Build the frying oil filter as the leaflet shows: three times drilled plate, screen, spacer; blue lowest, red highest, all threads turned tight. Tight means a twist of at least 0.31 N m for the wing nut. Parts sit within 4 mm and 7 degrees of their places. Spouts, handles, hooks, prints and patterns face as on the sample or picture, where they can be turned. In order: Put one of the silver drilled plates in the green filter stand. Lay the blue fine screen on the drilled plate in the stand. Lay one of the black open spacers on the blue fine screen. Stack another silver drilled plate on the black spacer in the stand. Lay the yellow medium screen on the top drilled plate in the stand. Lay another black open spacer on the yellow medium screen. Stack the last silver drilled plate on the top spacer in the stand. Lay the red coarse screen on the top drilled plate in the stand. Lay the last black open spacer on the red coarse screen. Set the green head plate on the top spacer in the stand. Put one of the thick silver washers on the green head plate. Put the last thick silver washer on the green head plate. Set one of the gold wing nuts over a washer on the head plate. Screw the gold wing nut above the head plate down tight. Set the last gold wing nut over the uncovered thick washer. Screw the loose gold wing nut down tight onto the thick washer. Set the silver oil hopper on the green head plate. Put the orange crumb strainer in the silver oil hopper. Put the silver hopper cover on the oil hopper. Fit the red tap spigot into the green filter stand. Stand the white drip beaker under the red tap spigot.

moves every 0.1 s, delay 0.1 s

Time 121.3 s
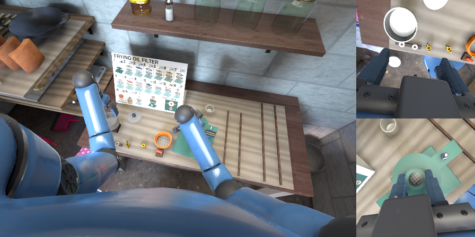C561 R527692350536588530564500423036e540649261 L412680361500600500598500479094e437647289

R500498500
R500499500500500500514 L499501499500500500460
R500500500 L496508496501501500460
L493517493502502500460
R500500499 L488527490503503499500
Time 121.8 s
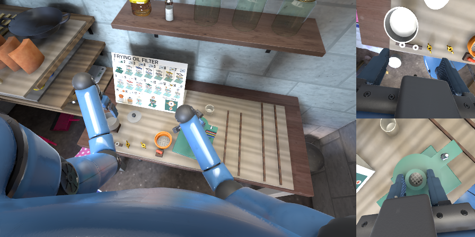C561 R527692351536588530564500423050e540648261 L410684359500600501597500477090e437648286

L484535487504504499460
L482541485505505499466
R499498499 L481544485505505499500
R497492497 L481545485505505499500
R495486494 L483545486505505499500
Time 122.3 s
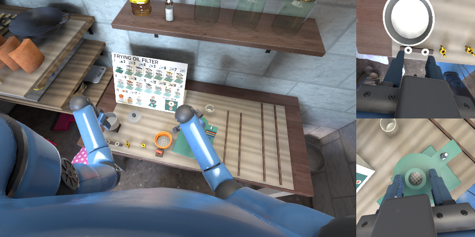C561 R527690350536588530564500423050e540649261 L400707352504599510595500469042e437651276

R493480493 L487542489505505499500
R495477492 L490537492504504499500
R508476491 L494529495503503499500
R524478489 L498519498502502500500
R538483490 L499509500
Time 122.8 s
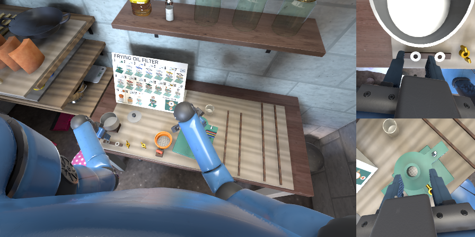C561 R530678345536588530564501423050e542650258 L396726348507599516593500462042e436651274

R547488492
R549491493
R547493493500500499500
R543494494
R537495496
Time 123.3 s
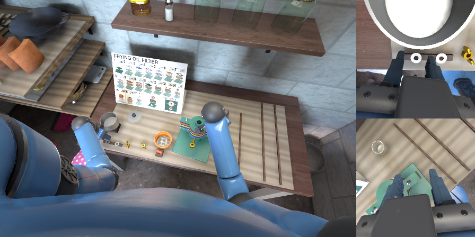C561 R555673341536588530564500423050e550652251 L395726348506599516593500462042e435651275

R527496497
R518497498
R509498499
hold
R500500500
